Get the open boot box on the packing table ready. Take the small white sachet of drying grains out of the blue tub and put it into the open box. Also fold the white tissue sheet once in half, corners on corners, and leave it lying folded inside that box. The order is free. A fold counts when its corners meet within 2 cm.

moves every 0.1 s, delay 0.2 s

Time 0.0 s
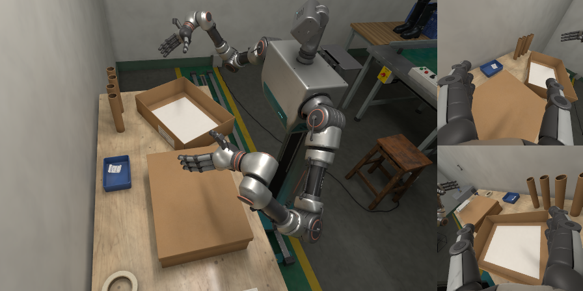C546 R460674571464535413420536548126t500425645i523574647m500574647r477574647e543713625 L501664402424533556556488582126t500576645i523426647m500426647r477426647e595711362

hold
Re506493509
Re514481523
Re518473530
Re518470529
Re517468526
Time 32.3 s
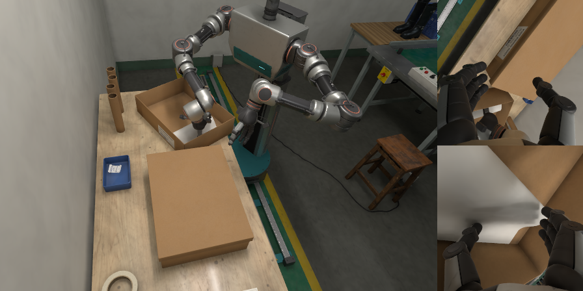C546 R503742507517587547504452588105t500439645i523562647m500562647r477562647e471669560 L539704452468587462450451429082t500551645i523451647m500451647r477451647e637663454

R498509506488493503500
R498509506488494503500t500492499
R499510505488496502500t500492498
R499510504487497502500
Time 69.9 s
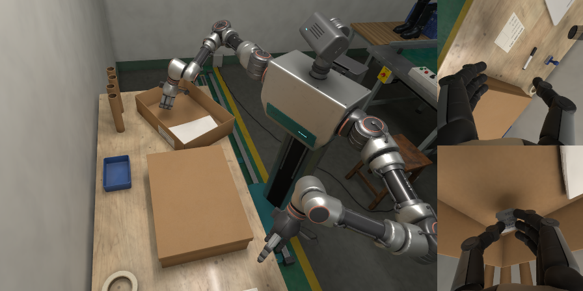C546 R451737540472596497510500400017t500482645i523514646m500516647r477515646e521662606 L559704336465587465444451433082t500551645i523451647m500451647r477451647e658663330

R500516501500500497500
R500515500501500498500
R500513500501500498500
R500507500
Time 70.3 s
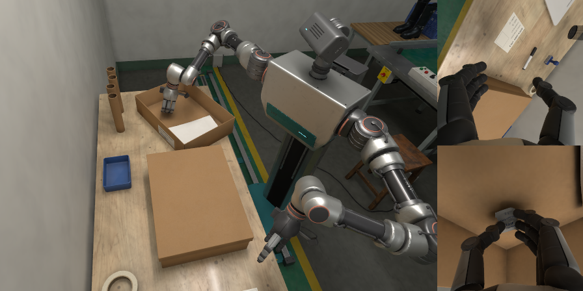C546 R452746542478597497510500400017t500482645i523514646m500516647r477515646e518662604 L559704336465587465444451433082t500551645i523451647m500451647r477451647e658663330

hold
Rt500501499
hold
hold
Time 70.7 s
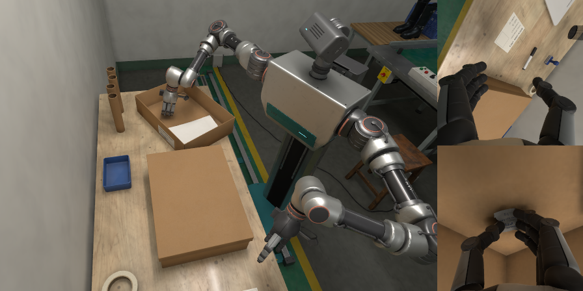C546 R452748542479598498510500400019t500481645i523514646m500518647r477515646e517661604 L559704336465587465444451433082t500551645i523451647m500451647r477451647e658663330

Rt500500499i500501500m500499499r500501500
Rt500498500i500504501m500501500r500504501
Rt500497500i500507500m500503499r500506500
Rt500497500m500503499
Rt500497500i500507501r500503500
Ri500506501m500502500r500502500
Rt500495500i500510501m500505500r500505500
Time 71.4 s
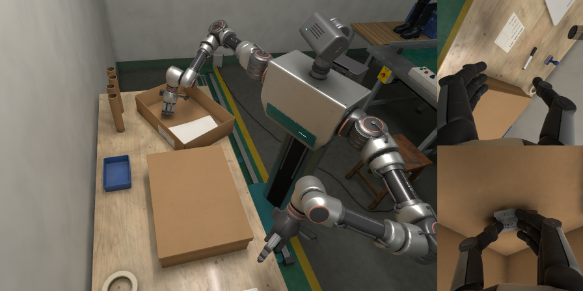C546 R452748542479598498510500400024t500478645i523519646m500520646r477520646e517661604 L559704336465587465444451433082t500551645i523451647m500451647r477451647e658663330

Rt500496500i500510501
Ri500509501
Rt500498500i500508501m500502500
Rt500495500i500510501m500504500r500504500
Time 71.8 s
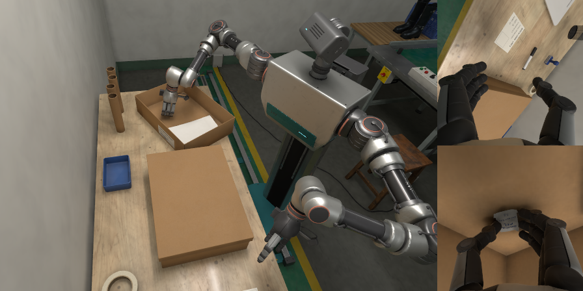C546 R452748542479598498510500400033t500474645i523526646m500525646r477525646e517661604 L559704336465587465444451433082t500551645i523451647m500451647r477451647e658663330

Rt500496500m500504500
Ri500508501
Rt500498500m500502500r500502500
Rt500495500i500509500m500505500r500505500
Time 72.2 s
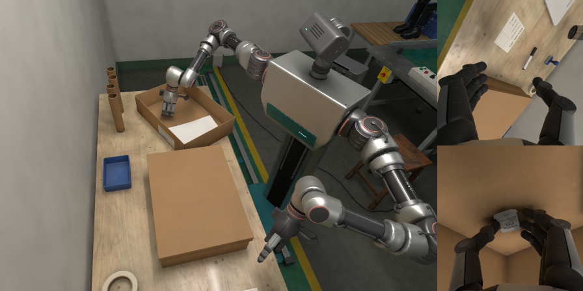C546 R452748542479598498510500400040t500470645i523531646m500528646r477528646e517661604 L559704336465587465444451433082t500551645i523451647m500451647r477451647e658663330

Rm500504500
hold
Rt500497500i500505500m500502500r500502500
Rt500496500i500506500m500504500r500504500
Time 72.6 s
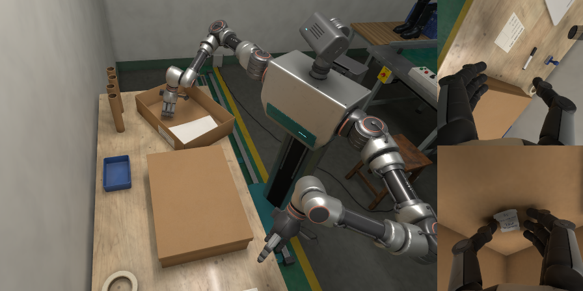C546 R452748542479598498510500400048t500466645i523538646m500532646r477532646e517661604 L559704336465587465444451433082t500551645i523451647m500451647r477451647e658663330

hold
Ri500504501
R500500500t500497500m500503500r500503500
R500494500i500502501r500502500
R500488500t500497500m500503500r500503500
